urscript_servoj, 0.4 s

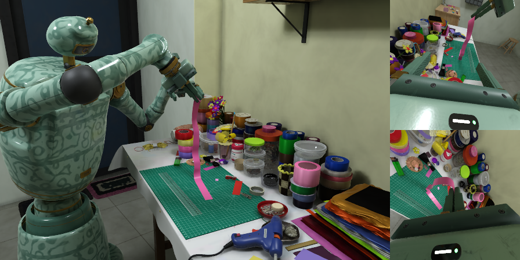R joints 124 9 -80 92 -128 87 -52, 574 104 1051, 50 43 -75, 73 25 63, 2. L joints 18 42 44 133 -109 98 -50, 450 325 1007, 66 -70 -29, -73 -68 -2, 110. Torso joints 169. Camera 942 -846 1252, -35 89 -29, 93 37 0
servoj([2.1614, 0.1608, -1.3886, 1.6069, -2.2260, 1.5124, -0.8990]) # right
rq_move(251) # right
servoj([0.3218, 0.7355, 0.7675, 2.3141, -1.8940, 1.7186, -0.8795]) # left
rq_move(0) # left
set_torso([0.169])

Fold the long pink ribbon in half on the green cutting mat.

servoj([2.0537, 0.0712, -1.4491, 1.6394, -2.2799, 1.4748, -0.7646]) # right
rq_move(255) # right
